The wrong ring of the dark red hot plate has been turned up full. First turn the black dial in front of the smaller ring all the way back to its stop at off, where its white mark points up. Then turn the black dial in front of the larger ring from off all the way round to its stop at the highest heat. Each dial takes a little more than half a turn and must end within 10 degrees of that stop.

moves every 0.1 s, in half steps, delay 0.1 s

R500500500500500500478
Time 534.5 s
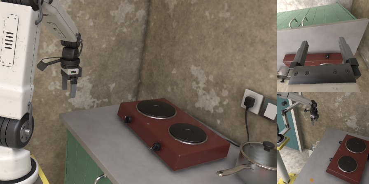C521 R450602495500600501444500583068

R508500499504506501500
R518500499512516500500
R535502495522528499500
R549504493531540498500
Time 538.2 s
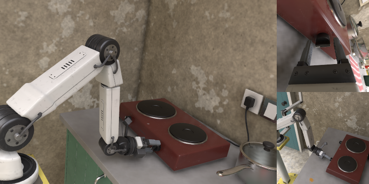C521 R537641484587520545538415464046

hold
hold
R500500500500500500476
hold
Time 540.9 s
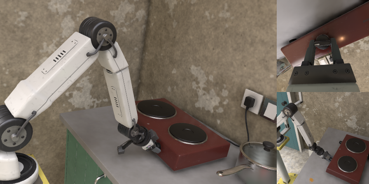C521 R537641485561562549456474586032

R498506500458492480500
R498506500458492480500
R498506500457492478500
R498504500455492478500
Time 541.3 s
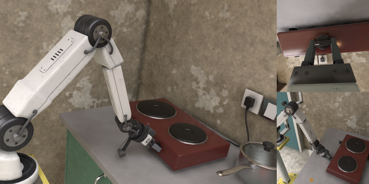C521 R537641485569564534450509586032

R498504498455492476500
R500504498451490473500
R500504498446490470500
R500502498444486466500
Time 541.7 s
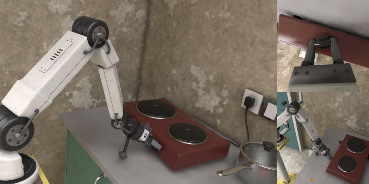C521 R537641484580558517450548572032

R502502498447482462500
R502502498451476459500
R502500498453468459500
R502500498457462460500
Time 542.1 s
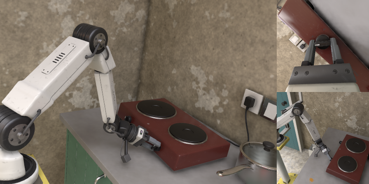C521 R537641484592538512461584539032

R502500500461456464500
R502500500466456471500
R502500500471460478500
R502500500476470485500
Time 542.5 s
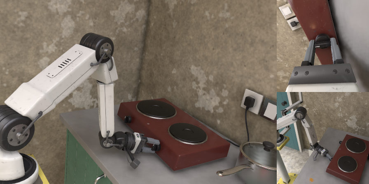C521 R537641485592519533478598503032

R502500500479480489500
R502500500487490494500
hold
hold
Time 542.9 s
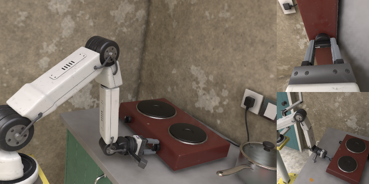C521 R537641485589517542486598490032

R504500499498500500513
hold
R502500500498500500500
hold
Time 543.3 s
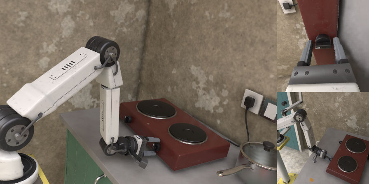C521 R538641485589517542486598489045

R494498501
R471492502
R448488511
R432486537502500500500
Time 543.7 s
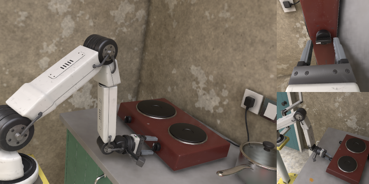C521 R532639486589518542486598489045

R426488565
R428490583502502502500
R435494592
R442498597
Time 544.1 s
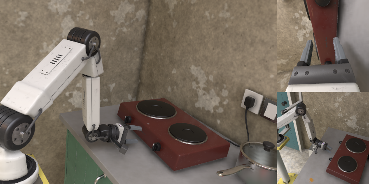C521 R517637502589518542485598490045

R448500600
R450502600502500500500
R452506596
R463508578
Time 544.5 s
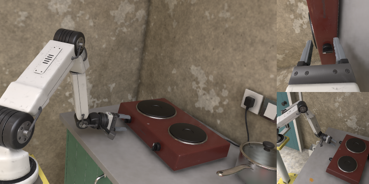C521 R506638524589518541485598491045

R475506553
R486502526
hold
R500500502
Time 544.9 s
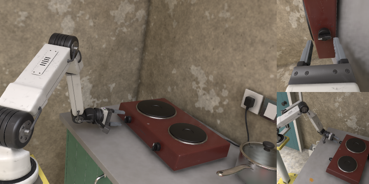C521 R502638531589518541485598491045

hold
R504502501
R517506506
R527512512500498500500
R528510514
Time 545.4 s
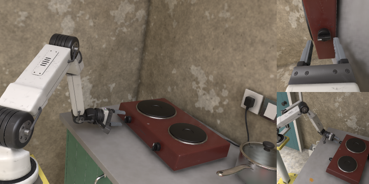C521 R505639532589518542485598491045

R525506511
R515504508
R507502505
R504502503
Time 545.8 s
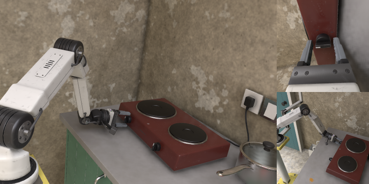C521 R509641534589518542485598491045

hold
hold
R500498500502500500477
hold
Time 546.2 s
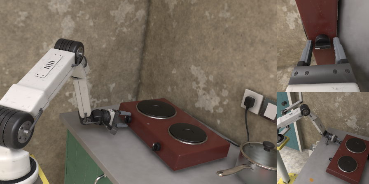C521 R509641534589518542485598491042

R500500500500500500500
hold
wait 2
R500500500507508505500
R500500498517518510500
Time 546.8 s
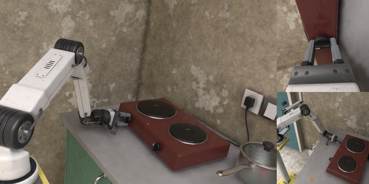C521 R509641534589518541483598494032

R500500498524530517500
R501500496529538524500
R501502496532542529500
R501502496534544533500
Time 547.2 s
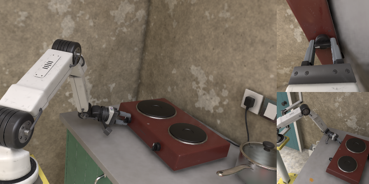C521 R509641534594527522469593520032

R501502494539540540500
R501504494543534540500
R501504496545526541500
R499506496549520539500
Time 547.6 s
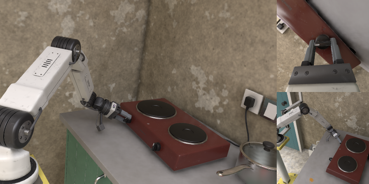C521 R509641534587549511454570555032

R499506496553516538500
R498506498556514536500
R498506498556512534500
R496506499554512534500
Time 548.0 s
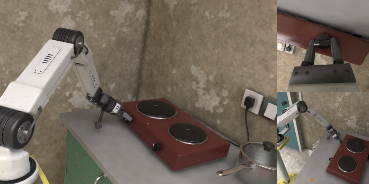C521 R509641534574562526448528581032

R496506499548510531500
R496506499543508528500
R496506499539508526500
R496506499537508523500
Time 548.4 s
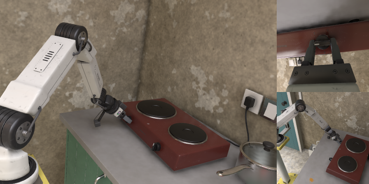C521 R509641534564564543453489587032

R496506501535506523500
R496506501533506523500
R496506501533506521500
R496506501533506521500
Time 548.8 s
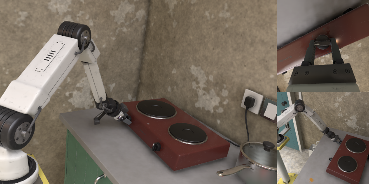C521 R509641535557560556461459583032

R496506501535506523500
R495504503537508523500
R495504503543512522500
R497504504552518521500
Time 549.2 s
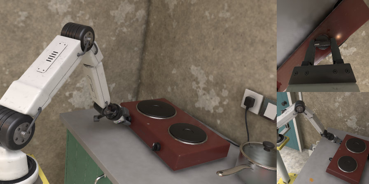C521 R509641535553550569475432569032

R497502504554526520500
R497502504554532516500
R499500504552538515500
R500500502548544515500
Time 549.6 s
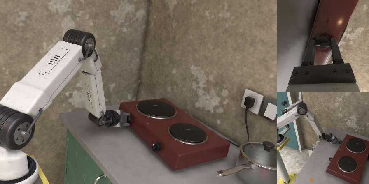C521 R509641535565528571497408539032

R502500502546546516500
R502500500546544520500
R502500500547540527500
R502500500550534531500
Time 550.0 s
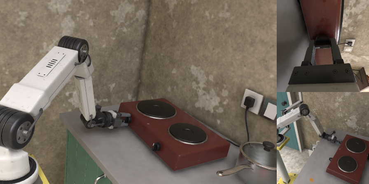C521 R509641534582517554519402503032

R502500500548526533500
R502500500542520530500
R502500500533514523500
R502500502524508517500
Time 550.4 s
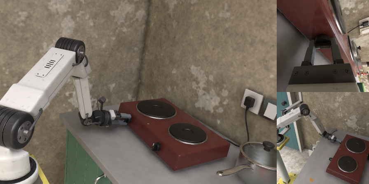C521 R509641534586519547536412468033

R502500502515504510500
R502500502507502505500
hold
hold
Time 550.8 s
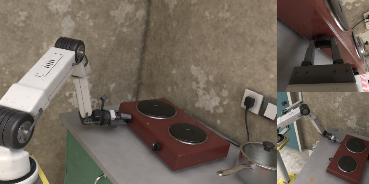C521 R509641534587520546539416463032

R500500500500500500500
hold
hold
hold
R500500500500500500513
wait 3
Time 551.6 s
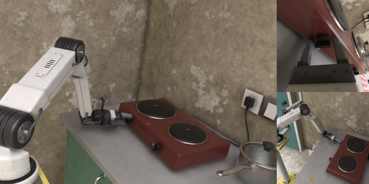C521 R509641534587520546539416463045

R494498497
R479494489502500502500
R461486478501500504500
R442474468497500506500
R434460463492500511523
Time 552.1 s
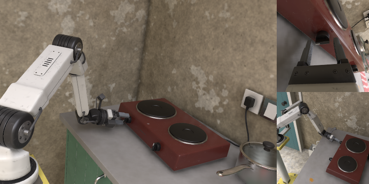C521 R503639531586521546541417462045

R436448463490500517500
R448444469489500519500
R463450479489500519500
R477462489492500515500
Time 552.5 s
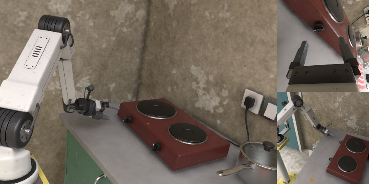C521 R490628524583535544550420468068

R491480495
hold
hold
hold
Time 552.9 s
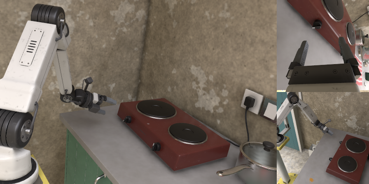C521 R488624523581540543554421471068

hold
hold
hold
hold
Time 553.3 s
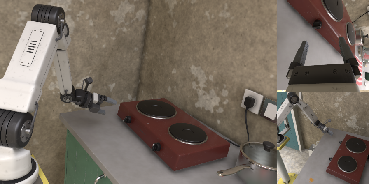C521 R488624523581540543554421471068

hold
hold
hold
hold
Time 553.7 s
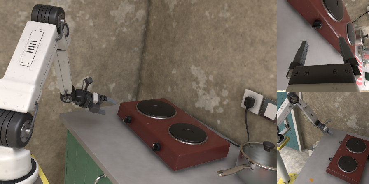C521 R488624523581540543554421471068

done
